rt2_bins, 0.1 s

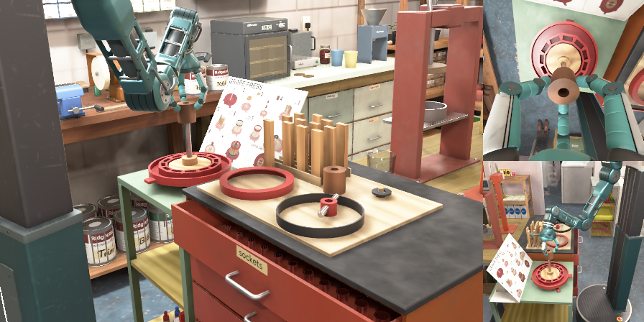R 513 211 155, 1 0 -100, -57 -82 -1, 45, tips 0 -31 152, 27 16 152, -26 15 152. Base. Camera -541 -871 481, 73 61 -32, 63 -77 -4

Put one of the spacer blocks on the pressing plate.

0 128 128 115 128 128 128 203 128 128 128 128 128 128 128 128 128 128 128 128
